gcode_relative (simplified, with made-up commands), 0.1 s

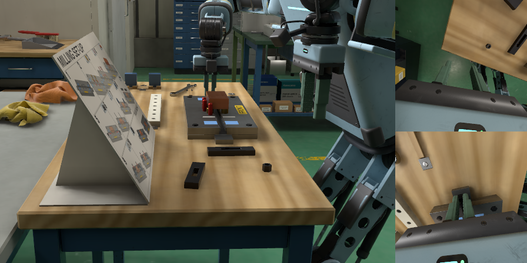R 324 -302 39, 0 -1 -100, -99 15 0, 11. L 301 404 163, 0 0 -100, 0 -100 0, 44. Base. Camera 688 1178 375, -20 -93 -30, -98 21 2

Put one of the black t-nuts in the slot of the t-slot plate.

T1 G91 G1 X0.7 Y2.6 Z0.4 A0.0 B0.0 C0.0 S0.0
